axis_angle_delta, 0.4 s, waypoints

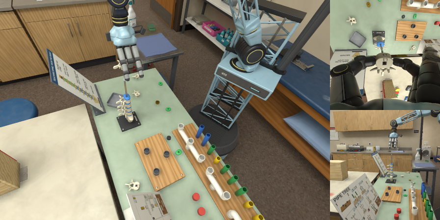R 682 -382 445, 6 13 -99, 43 89 14, 40, tips 0 -34 158, 30 108 170, 0 29 160, -30 98 175. Base. Camera 1106 129 934, -53 -34 -78, -62 78 8

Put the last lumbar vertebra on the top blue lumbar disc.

position: 2.1 -0.4 0.4; rotation: -0.44 -0.04 0.90 1.1; gripper: 2.5; thumb: 0.0 0.5 -0.2; index: 0.0 0.1 -0.1; middle: 0.0 -0.6 -0.1; ring: 0.0 0.0 0.0
base: 0.0 0.0 0.0
